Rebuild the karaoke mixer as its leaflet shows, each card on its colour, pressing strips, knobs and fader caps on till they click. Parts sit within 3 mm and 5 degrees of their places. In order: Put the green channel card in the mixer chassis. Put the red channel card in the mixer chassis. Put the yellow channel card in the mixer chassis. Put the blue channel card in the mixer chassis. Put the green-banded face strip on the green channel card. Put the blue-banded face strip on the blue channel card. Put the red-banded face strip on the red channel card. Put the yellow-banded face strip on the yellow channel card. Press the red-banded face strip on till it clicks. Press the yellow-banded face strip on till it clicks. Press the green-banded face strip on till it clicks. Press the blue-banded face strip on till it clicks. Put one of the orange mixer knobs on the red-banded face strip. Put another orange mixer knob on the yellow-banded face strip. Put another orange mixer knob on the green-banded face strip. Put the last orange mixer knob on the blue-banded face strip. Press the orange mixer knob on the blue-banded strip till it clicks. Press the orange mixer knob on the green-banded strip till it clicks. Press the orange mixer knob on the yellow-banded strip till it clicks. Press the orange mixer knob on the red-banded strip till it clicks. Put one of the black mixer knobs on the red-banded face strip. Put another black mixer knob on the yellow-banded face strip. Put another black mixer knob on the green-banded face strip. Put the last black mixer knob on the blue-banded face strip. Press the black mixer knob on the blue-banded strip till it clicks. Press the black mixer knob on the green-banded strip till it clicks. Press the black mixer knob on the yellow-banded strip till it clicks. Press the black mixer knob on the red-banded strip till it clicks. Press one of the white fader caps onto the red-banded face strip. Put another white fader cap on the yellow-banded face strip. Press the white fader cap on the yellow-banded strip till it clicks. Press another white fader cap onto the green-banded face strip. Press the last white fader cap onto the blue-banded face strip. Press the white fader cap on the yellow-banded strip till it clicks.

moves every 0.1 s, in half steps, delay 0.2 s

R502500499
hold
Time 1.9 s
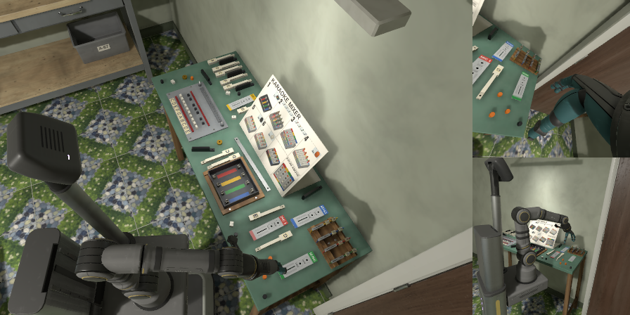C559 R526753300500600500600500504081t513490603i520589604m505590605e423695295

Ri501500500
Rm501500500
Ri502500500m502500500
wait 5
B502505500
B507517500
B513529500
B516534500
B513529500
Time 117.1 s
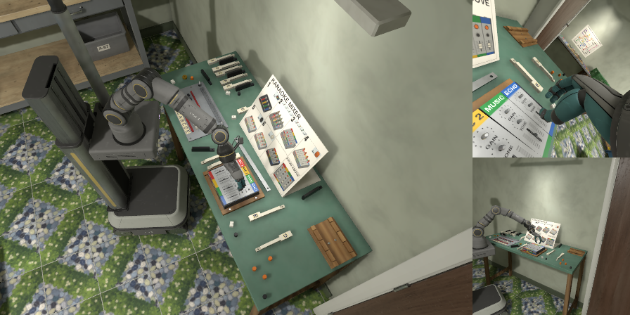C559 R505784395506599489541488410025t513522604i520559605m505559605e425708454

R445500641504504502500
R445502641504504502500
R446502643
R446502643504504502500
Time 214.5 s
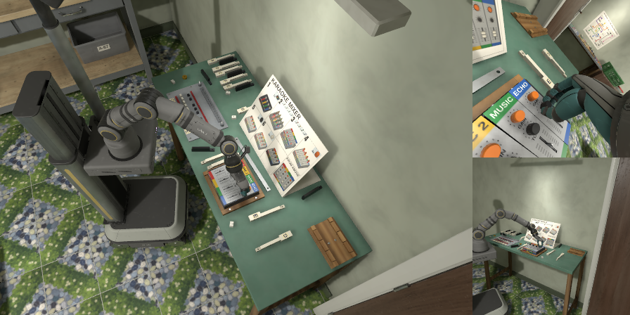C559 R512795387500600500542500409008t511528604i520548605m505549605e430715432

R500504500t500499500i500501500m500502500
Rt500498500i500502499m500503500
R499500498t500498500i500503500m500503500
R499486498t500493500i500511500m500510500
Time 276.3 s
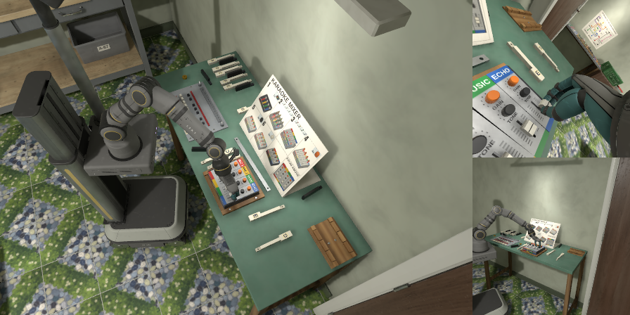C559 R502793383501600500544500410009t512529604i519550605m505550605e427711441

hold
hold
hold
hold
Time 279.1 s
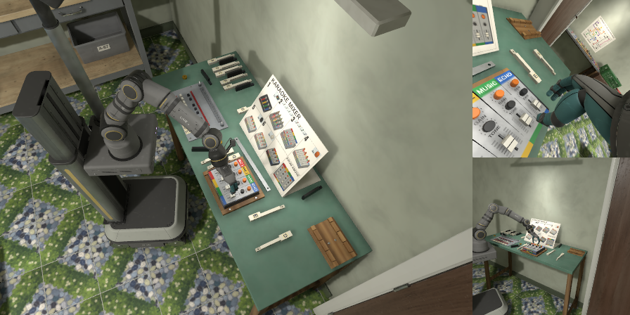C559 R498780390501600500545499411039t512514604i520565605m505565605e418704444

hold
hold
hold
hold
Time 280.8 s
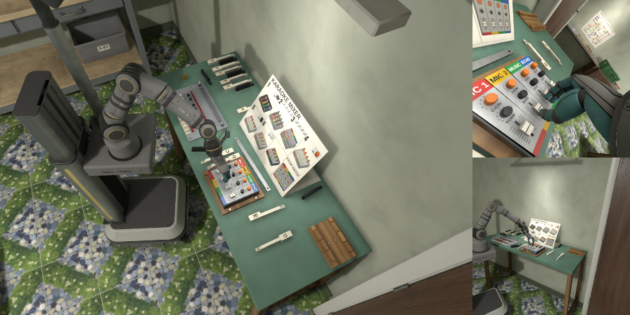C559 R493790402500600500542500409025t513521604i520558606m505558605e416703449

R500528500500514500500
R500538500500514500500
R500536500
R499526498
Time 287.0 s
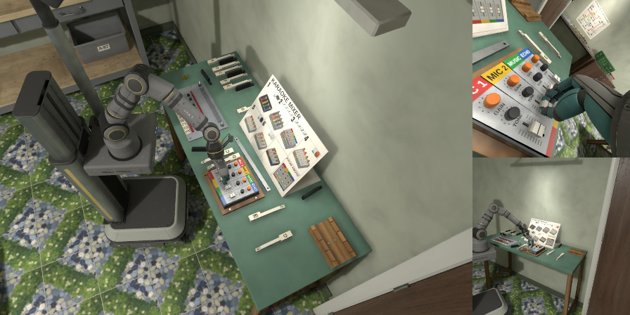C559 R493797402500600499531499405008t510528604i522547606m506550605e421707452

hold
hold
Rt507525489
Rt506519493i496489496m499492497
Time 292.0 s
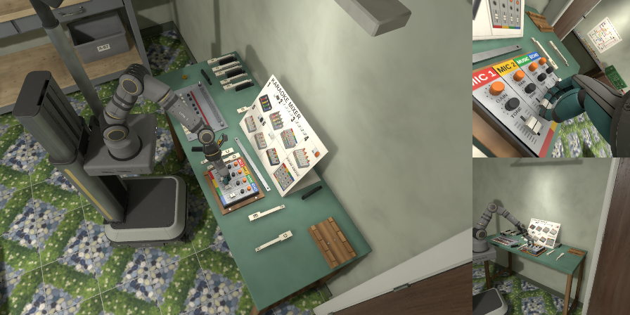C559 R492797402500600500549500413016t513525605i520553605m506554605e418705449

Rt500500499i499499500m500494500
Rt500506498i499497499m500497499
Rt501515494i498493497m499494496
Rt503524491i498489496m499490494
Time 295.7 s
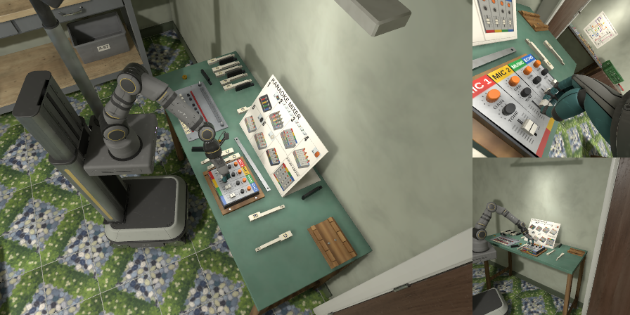C559 R492794402502600502545501410008t513529604i520550605m504550604e417704449

hold
hold
hold
R500506500
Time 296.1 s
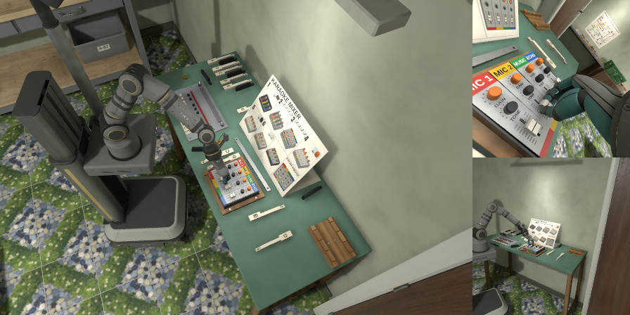C559 R493796402502600502545501411008t513529604i520550605m504550604e418705449

R500512500
R500514500501502502500
R500514500t501523490i497488496m501490496
R500514500
hold
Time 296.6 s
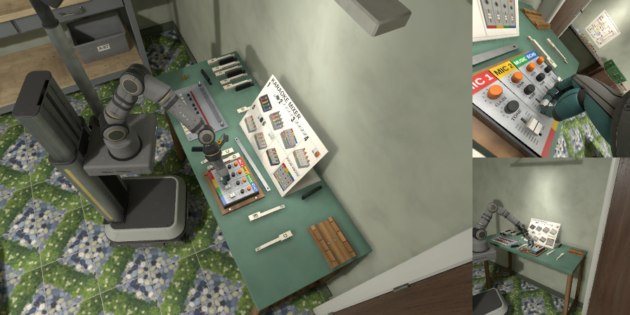C559 R493797402502600502544501410008t513529604i520550605m504550604e419705449

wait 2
R500508500t501512496i499494498m499495498
R500504500t501500500i501500500m500499500
R500502500t500499500i500501500m500501500
R500496500500500500500t500499500i500502500m500502500
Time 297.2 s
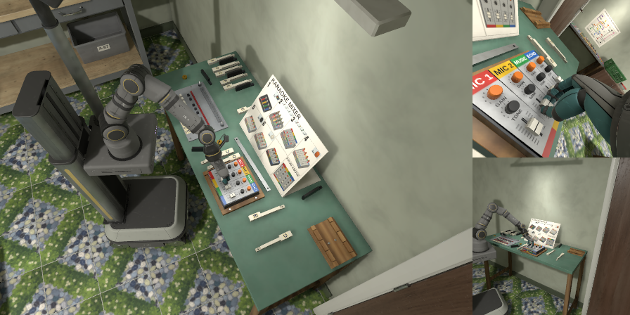C559 R493797402502600502544501410010t512528604i519550605m506550605e419705450

R500484500t500499500i499502500m500502500
R501466497t500498500i500503500m500503500
R504442488t500491500i500508500m500508500
R509424477498500501500t500487500i500513500m500513500
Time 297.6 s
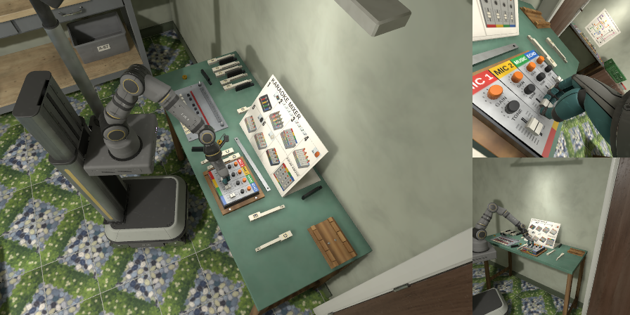C559 R492796402502600502544501410014t513526604i519553605m506552605e418704449

R516418462i500511500
R519422452497500502500
R519436452i501502500
R516452462497500502500
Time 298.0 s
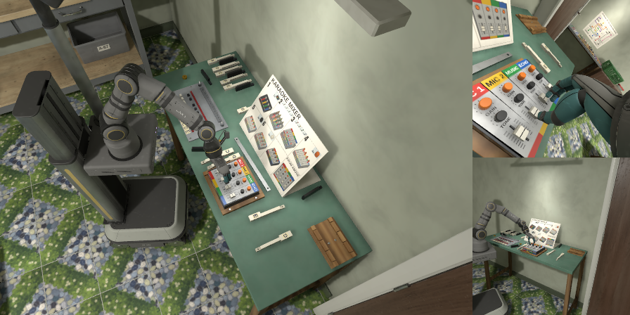C559 R494784397501600502544501410038t512514604i519565605m506565605e415702446

R510470475
hold
hold
hold
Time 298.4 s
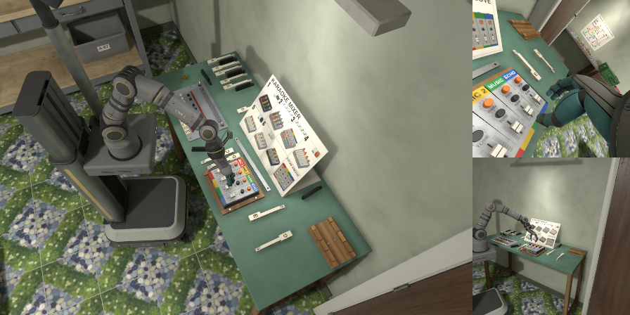C559 R496777392500600500544500410040t512513604i520565605m506566605e415702444

hold
hold
hold
hold
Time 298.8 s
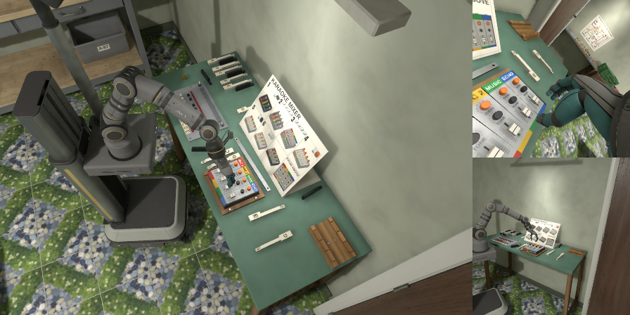C559 R496777392500600500544500410040t512513604i520565605m506566605e415702444

hold
hold
hold
hold
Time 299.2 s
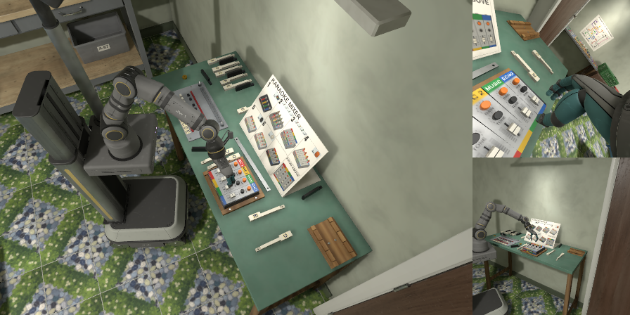C559 R496777392500600500544500410040t512513604i520565605m506566605e415702444

done
